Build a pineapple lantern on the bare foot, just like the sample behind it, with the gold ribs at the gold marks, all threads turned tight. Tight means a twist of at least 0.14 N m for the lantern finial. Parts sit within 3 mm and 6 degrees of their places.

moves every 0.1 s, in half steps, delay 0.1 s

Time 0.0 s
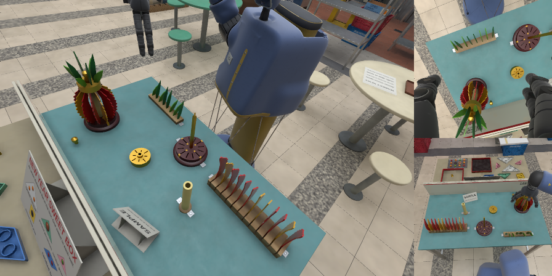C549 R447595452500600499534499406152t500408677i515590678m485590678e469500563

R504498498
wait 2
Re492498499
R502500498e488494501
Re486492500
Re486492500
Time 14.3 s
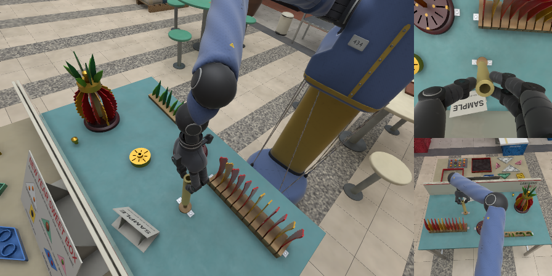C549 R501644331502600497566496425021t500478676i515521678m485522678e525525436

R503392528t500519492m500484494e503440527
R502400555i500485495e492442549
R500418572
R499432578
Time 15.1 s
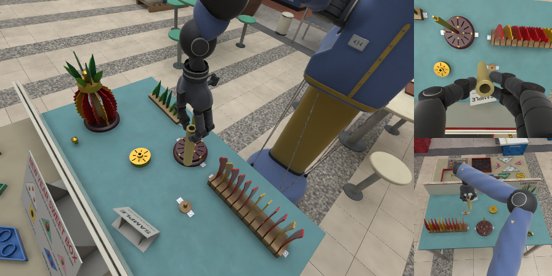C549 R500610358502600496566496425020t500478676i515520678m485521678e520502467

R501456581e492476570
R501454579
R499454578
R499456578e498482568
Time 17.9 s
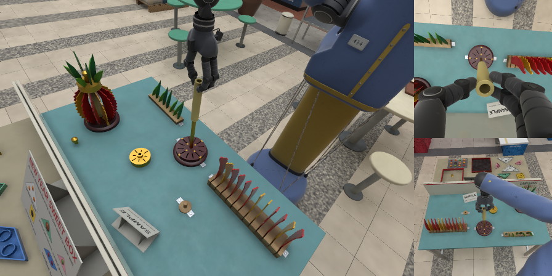C549 R503604400503600497566496425020t500478676i515520678m485521678e517494509

R504578500e485536492
R504578500
R506576503
R506576503e478560498
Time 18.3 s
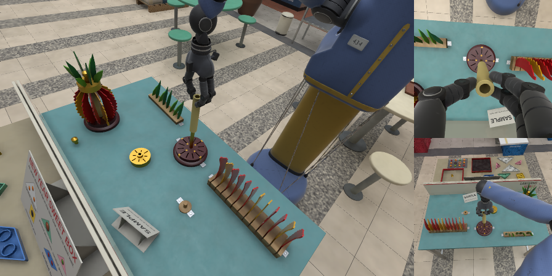C549 R503623400503600497566496425020t500478676i515520678m485521678e513504507

R504578502e476570499
R504578500e478566496
R504570500e485550492
R506560501e486550496
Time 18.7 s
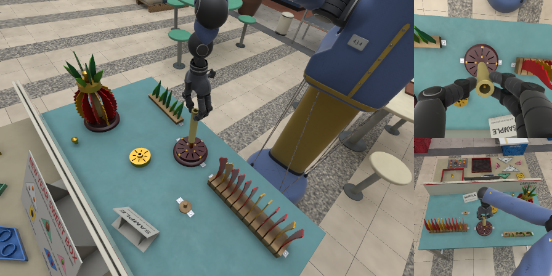C549 R503641400503600497566496425020t500478676i515520678m485521678e509516505

R506542501e486554500
R506528501e489542505
R506520503e494528501
R506518503
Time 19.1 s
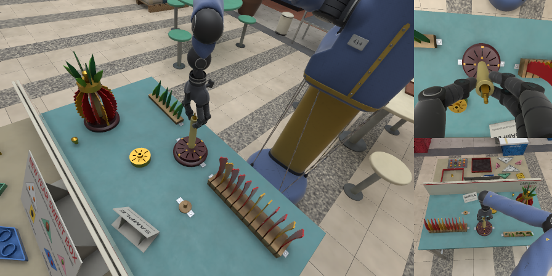C549 R503648400502600497566496425020t500478676i515520678m485521678e507524505

hold
R506500501
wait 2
Rt500510497i500493498m500492498
Rt500499500i500499500m500499500
Rt500498500i500501500m500501500
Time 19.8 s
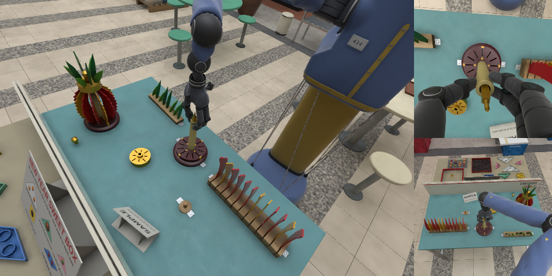C549 R503650400502600497566496425020t500478676i515520678m485521678e507525505

Rt500498500i500503500m500503500
Rt500497500i500504500m500504500
R502496500t500495500i500507500m500505500
Ri500506500m500505500
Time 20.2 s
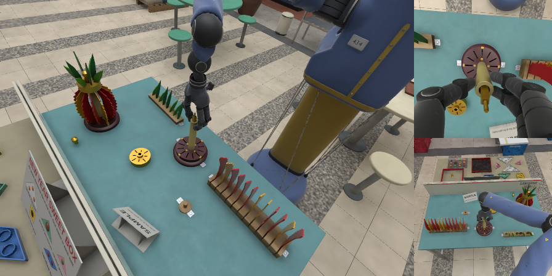C549 R504650401502600497566496425026t500475676i515522678m485524678e507525505

Rm500503500
Rm500501500
Ri500501500
R504484500
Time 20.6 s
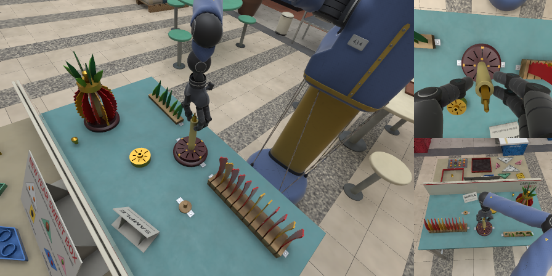C549 R503650401503600497566496425036t500470676i515528678m485529678e507525505

R504462500
R502444500
R502440498
R504442500e506476505
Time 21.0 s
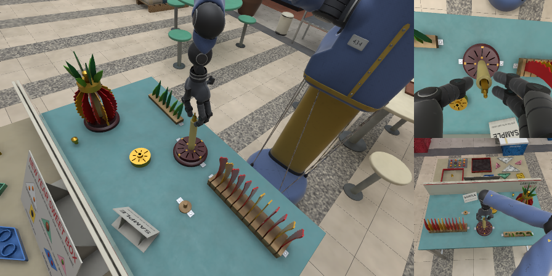C549 R503641401502600496566496425036t500470676i515528678m485529678e508521507

R504444498e506476505
R504458500e504484502
Re502494500
R502494500
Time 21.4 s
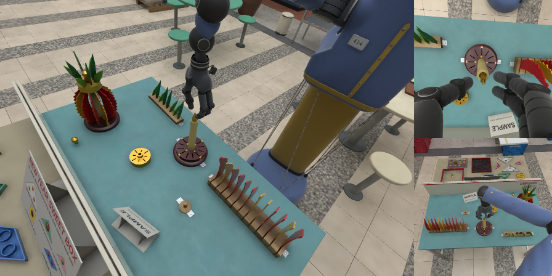C549 R503633401502600496566496425036t500470676i515528678m485529678e509517508

hold
hold
R517470488498500504500t500508500i500492500m500491500
R535446472495500509500t500502500i500499500m500498500
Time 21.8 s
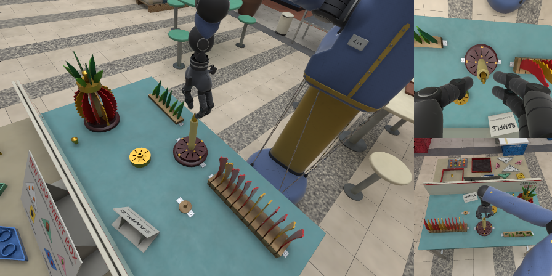C549 R504631400502600496566496425033t500471677i515527678m485527678e509516508

R562448447492500519500t500508497i500494498m500493498e508470469
R587470427489502525500t500505500i500495500m500494500e508472443
R598488416487502527500t500504500i500496500m500495500e511478421
R596498414487502527500t500501502m500497501e512482409
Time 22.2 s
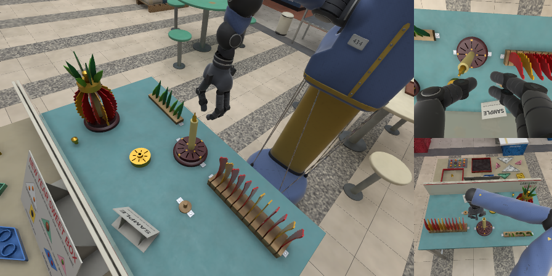C549 R520624385485598489566501425019t500479676i515521678m485520678e512509496

R592504418487502525500t500503500i500496500m500497500e515486397
R591510422487502523500t500503499i500497499m500497499e520488390
R591516424488502521500t500511496i500491498m500491497e528496378
R589518423490500519500t500501500i500499500m500499500e536498371
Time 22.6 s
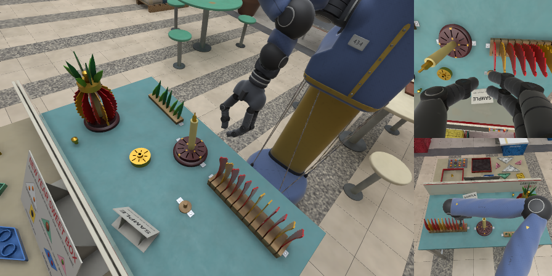C549 R538626368468593481564506423012t500483675i515517677m485516677e517505471

R587522423490500517500t500506498i500496499m500495499e543504370
R585528425490502515500t500496503i500502502m500503502e551508369
R585530427490502515500t500501500i500499500m500499500e559512368
R582528429492502517500t500496502i500502501m500503501e567516367
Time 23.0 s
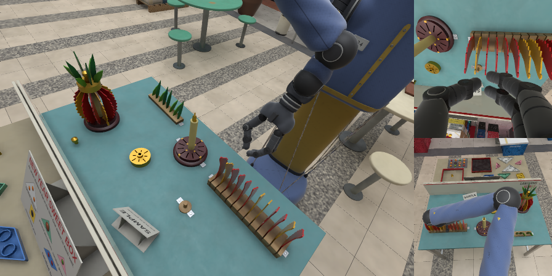C549 R553631353458588476562508422008t500485675i515515677m485514677e525505448

R582528429492502515500e575522369
R583528427490502515500e582524374
R583530427490502515500e590530377
R582530429490502517500e598534382
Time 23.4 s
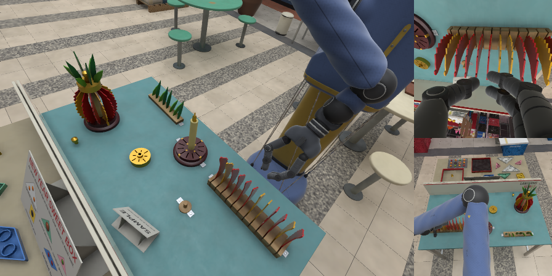C549 R572639335447580472559511420012t500482676i515516678m485516678e547509413

R583530427490502517500e605538387
R583530427492502515500e606542397
R580526428492502515500e613542404
R578528430490504515500e623534411
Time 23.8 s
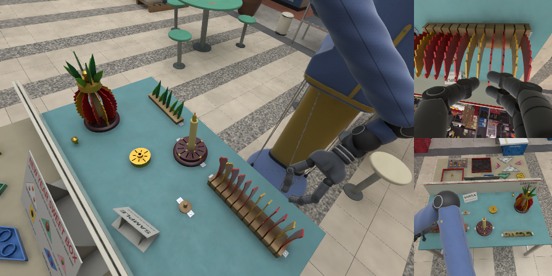C549 R589645319438572468556513418012t500482676i515516678m485516678e571517391

R578532428490504515500e632530418
R572534430490502515500e637530427
R544540445493500511500e617518447
R510544461497500506500e574512470
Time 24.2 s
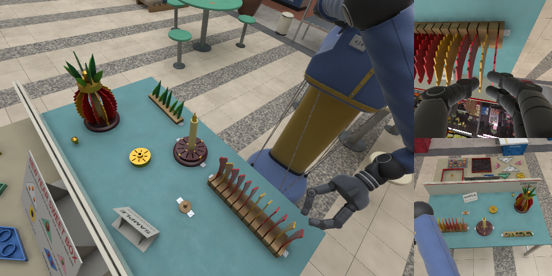C549 R602652306431564466553513416012t500482676i515516678m485516678e593521378

R494530481
hold
hold
R498496504498500500500
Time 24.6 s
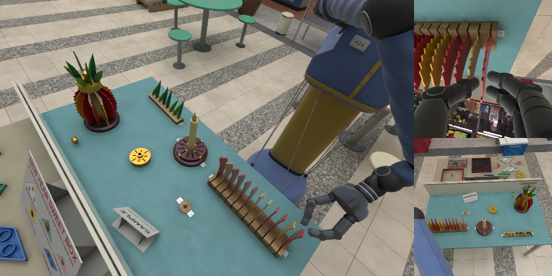C549 R602657302430563466553513416012t500482676i515516678m485516678e603524374

hold
hold
hold
hold
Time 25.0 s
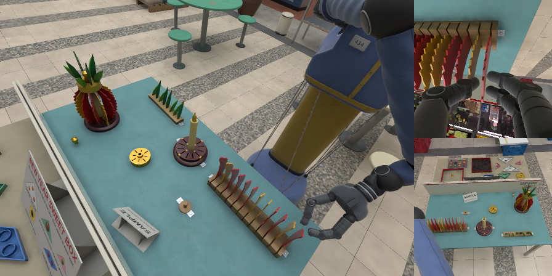C549 R602657302430563465553513416012t500482676i515516678m485516678e603523374

R500498502
R498498504
hold
hold
hold
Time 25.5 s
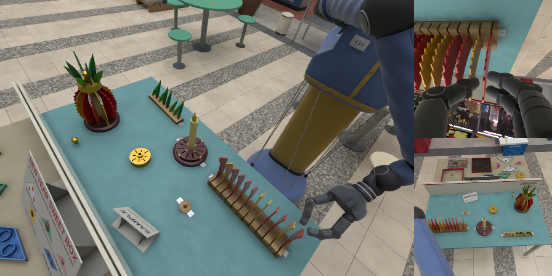C549 R601657302430563465553513416012t500482676i515516678m485516678e603523374

R496506498
R493512493
R491514491
R491510491
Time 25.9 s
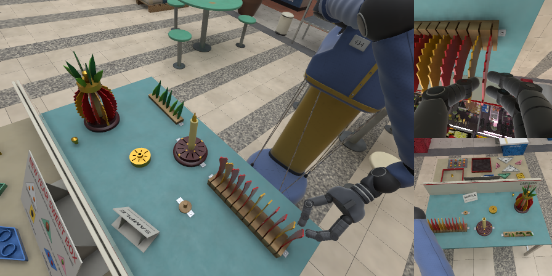C549 R600659301430563466553513416012t500482676i515516678m485516678e602525374

R493508493
R492506495
hold
hold
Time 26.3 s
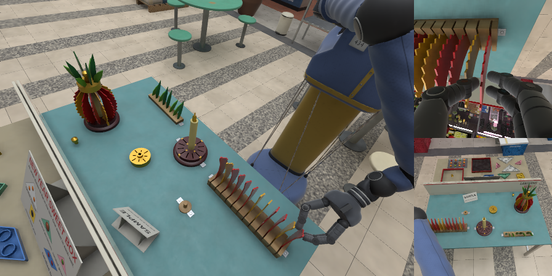C549 R598661299430563466553513416012t500482676i515516678m485516678e601527373

hold
hold
hold
R502498500
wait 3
Rt500505500i500496500m500496500
hold
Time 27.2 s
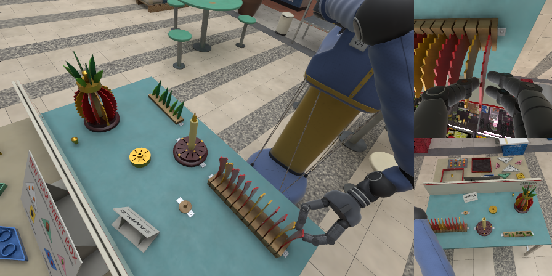C549 R598662299430563465553513416012t500482676i515516678m485516678e601527373

Rt500505500m500496500
Rt500505500i500496500m500495500
Rt500499500i500496500
Rt500499500i500496500m500501500
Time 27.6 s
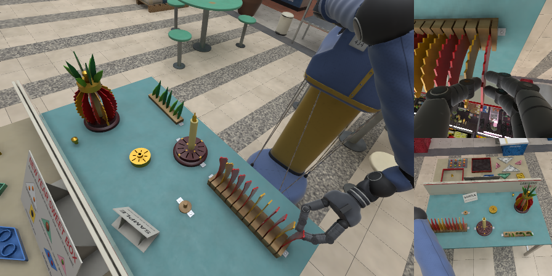C549 R598662299430563465553513416003t500487677i515512678m485512678e601527373

Rt500502499i500501500m500499499
Rt500508497i500499499m500497498
Rt500512495i500495497m500492497
Rt500513495i500492497m500490497
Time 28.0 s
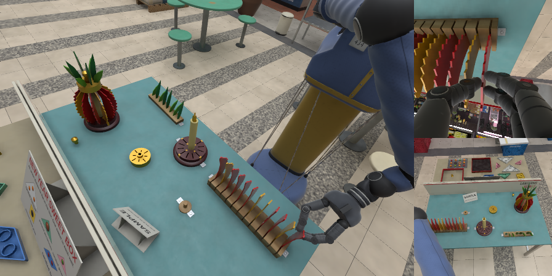C549 R598662299430563465553513416002t500487676i515511678m485512678e601527373

R500490504494492495500i500492497
R497480508487478489500e436458533
R495470509482470484500m500491496e402452551
R495460511482472484500m500490496e389462560
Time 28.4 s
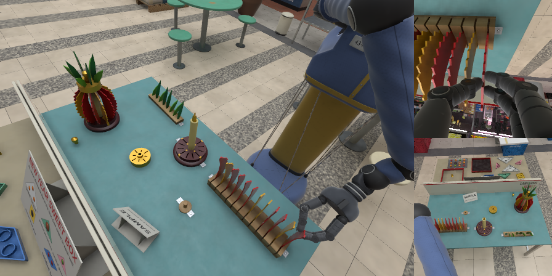C549 R597659299440564452564503423000t500489676i515511678m485511678e590520379

R497444508487480487500e411456557
R500422502e451442545
R504402500e478430538
R504382498e485420541
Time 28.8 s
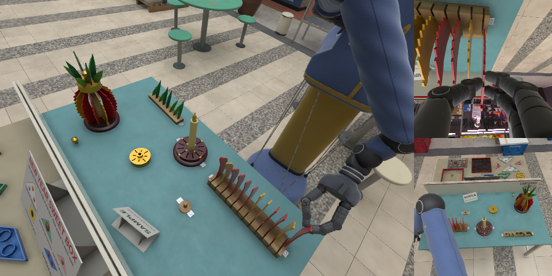C549 R597646300448564444570495429000t500489676i515511678m485511678e580512387

R502372498e489414545
R500368500e490416549
R500370504e490420551
R497372508e490422555
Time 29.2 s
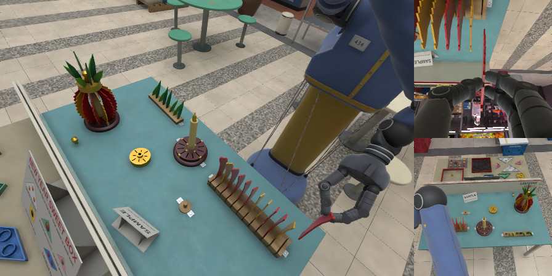C549 R597617300448564444571495429000t500489676i515511678m485511678e578489399

R481392530500504502500e484432557
R458432566500510502500e469452557
R439466592500514500500e459466558
R430488603500516500500e456476555
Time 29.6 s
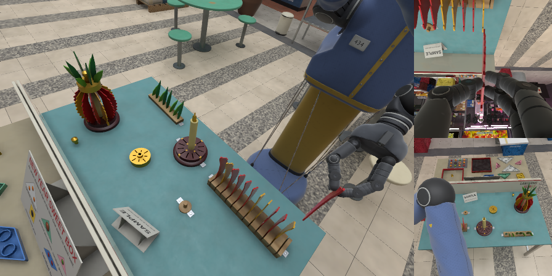C549 R591601310446564446567495426000t500489676i515511678m485511678e575478409

R430496605502516502500e458484550
R432500605502516502500e458488550
R432500603502518502500e458488552
R434500603502518500500e470478553
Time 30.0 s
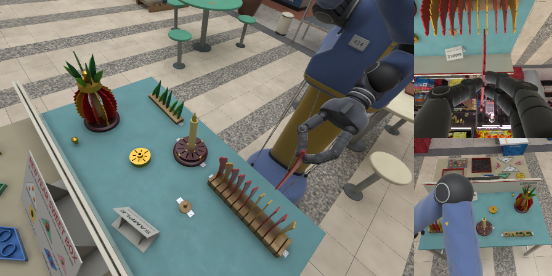C549 R575600332440564452559495420000t500489676i515511678m485511678e565473421

R434500603502516500500e486464553
R434498603502516502500e508448551
R432498605502516502500e498458556
R432498605502518500500t500509496i500491496m500490495e471480563
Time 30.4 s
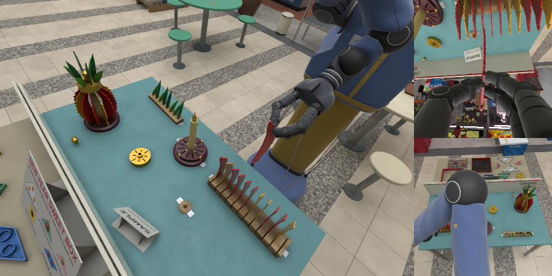C549 R558600357434563459549495413000t500489676i515511678m485511678e563462436

R430500605502518500500e454494567
R428500607502518500500e452498573
R430498605502516500500e451502579
R434496605502516502500e451502581
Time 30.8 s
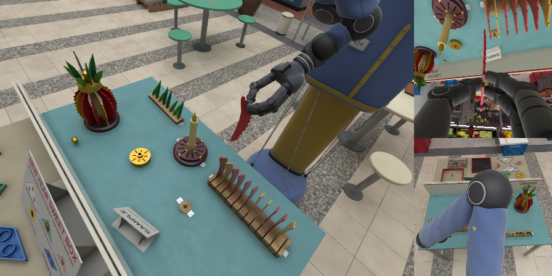C549 R544600377431564467540495408000t500489676i515511678m485511678e556461448

R434500603502516502500e453508579
R434508601502516502500e451514579
R446532585502514500500e452532549
R466568555502510500500e455556491
